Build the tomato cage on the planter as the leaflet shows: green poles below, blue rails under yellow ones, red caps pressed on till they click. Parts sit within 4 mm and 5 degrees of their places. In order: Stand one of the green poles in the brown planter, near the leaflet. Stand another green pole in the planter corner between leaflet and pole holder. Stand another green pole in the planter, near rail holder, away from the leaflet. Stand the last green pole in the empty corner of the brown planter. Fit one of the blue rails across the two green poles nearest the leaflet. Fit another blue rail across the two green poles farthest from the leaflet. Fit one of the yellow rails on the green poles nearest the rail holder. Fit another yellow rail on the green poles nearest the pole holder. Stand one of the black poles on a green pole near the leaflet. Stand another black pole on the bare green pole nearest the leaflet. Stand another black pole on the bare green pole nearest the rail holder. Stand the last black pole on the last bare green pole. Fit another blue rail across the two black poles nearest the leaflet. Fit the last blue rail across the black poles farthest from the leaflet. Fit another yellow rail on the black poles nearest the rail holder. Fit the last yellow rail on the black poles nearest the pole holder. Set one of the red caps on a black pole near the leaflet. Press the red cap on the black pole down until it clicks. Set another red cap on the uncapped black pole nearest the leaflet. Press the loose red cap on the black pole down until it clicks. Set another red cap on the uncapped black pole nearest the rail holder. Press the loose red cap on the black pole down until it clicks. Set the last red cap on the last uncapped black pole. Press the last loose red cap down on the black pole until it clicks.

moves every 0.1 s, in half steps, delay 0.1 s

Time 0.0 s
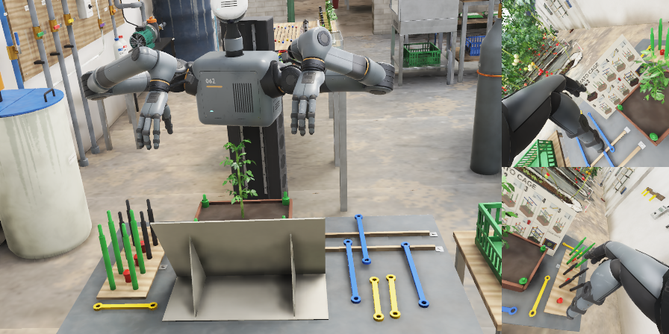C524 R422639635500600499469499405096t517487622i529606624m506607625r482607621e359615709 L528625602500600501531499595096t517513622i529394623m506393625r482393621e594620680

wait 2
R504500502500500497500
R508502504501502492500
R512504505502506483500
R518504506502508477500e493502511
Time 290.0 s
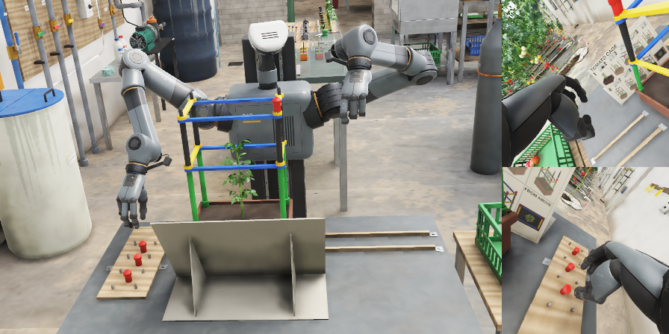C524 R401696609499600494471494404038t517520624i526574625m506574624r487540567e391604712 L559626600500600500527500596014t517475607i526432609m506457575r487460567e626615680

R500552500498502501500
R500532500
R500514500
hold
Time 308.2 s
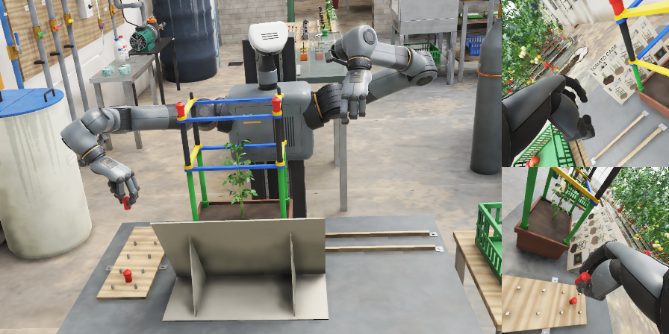C524 R400665592506600497588493453015t517530623i525562624m506562624r487542557e378640688 L559626599500600500527500596014t517475607i526432609m506457575r487460567e626615680

R500394500502510499500e507478476
R503396500500512500500
R509396505499512498500
R513396510500510500500
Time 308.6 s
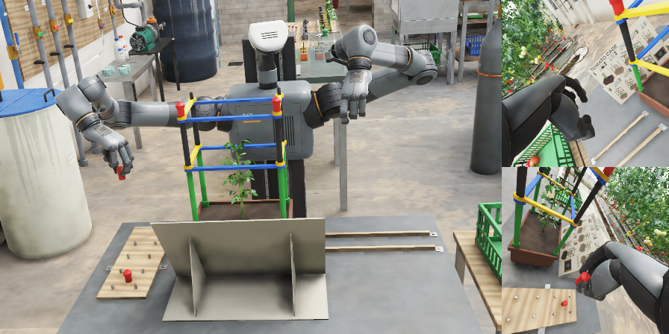C524 R400642592506600497584493446015t517530623i525562624m506562624r487542557e379634684 L559626599500600500527500596014t517475607i526432609m506457575r487460567e626615680

R520398515500510500500
R528402518500510500500
R539408528502510499500
R550416536500512497500
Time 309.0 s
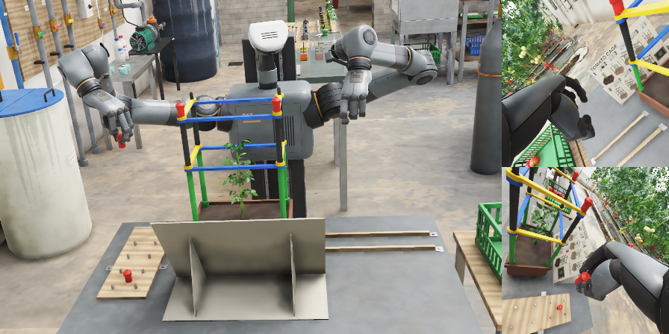C524 R405620596506600496579492440015t517530623i525562624m506562624r487542557e382629678 L559626599500600500527500596014t517475607i526432609m506457575r487460567e626615680

R562432544499512498500
R572446552500510500500e501474520
R579458552502510499500t501517495m500490495r500501500
R585466547500512497500t501519494i499490497m500489495
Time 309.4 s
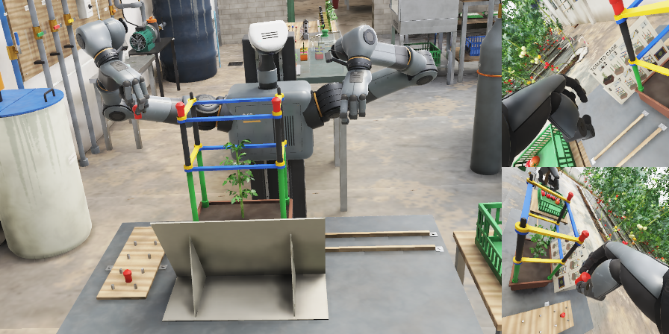C524 R418604605507600496574492433015t517530623i525562624m506562624r487542557e383624679 L559626599500600500527500596014t517475607i526432609m506457575r487460567e626615680

R590470543499510498500t502522492i499489496m500488494
R593472537500510500500t502523492i499488496
R595474531502510499500
R598476525500512497500
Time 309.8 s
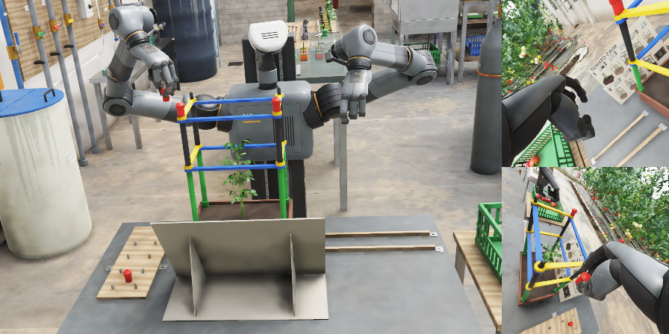C524 R437597615507600495568491427015t517531623i525562624m506562624r486543557e384620678 L559626600500600500527500596014t517475607i526432609m506457575r487460567e626615680

R602476523500512497500
R600476521499510498500e531468456
R601478515499510498500e538462455
R602478514499510498500
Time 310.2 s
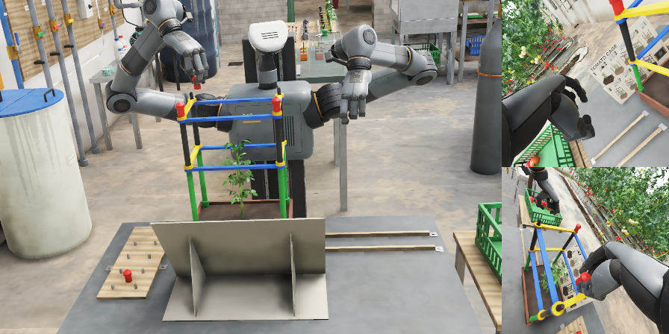C524 R459592619508600495562491422015t516531623i525561624m506562624r486543557e389615669 L559626599500600500527500596014t517475607i526432609m506457575r487460567e626615680

R603480511499510498500
R601480510500512497500
R601482510500512497500
R604484510499510498500
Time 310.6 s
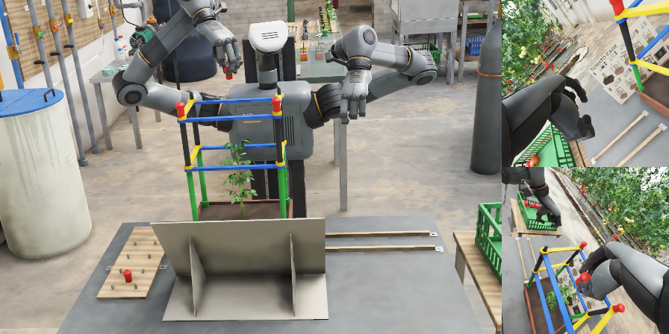C524 R482587622508600494555491417015t516531623i525561624m506562624r486543557e401606658 L559626599500600500526500596014t517475607i526432609m506457575r487460567e626615680

R603488509499510498500
R599496510497510497500
R582510508497510497500e549472488
R560524507499508498500e533484493
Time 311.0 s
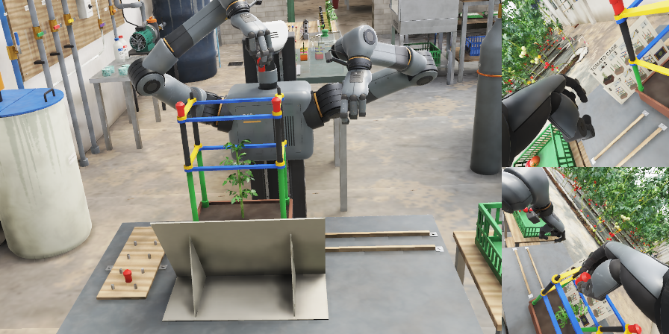C524 R505585624508599493548490413015t516531623i525561624m506562624r486543557e417596650 L559626599500600500526500596014t517475607i526432609m506457575r487460567e626615680

R532534505t503520493i499490497m500489495e511500494
R508538501t502515496i499493498m500491497r500500499
R499526498
Rm500491496
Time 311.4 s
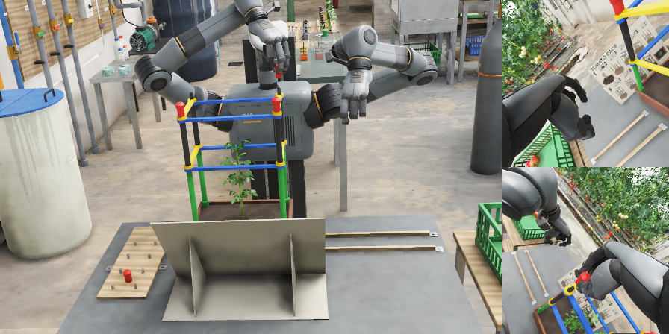C524 R514591625508599492545489411015t517530623i525562624m506562624r486543557e420595649 L559626599500600500527500596014t517475607i526432609m506457575r487460567e626615680

Rt502516495
hold
hold
hold
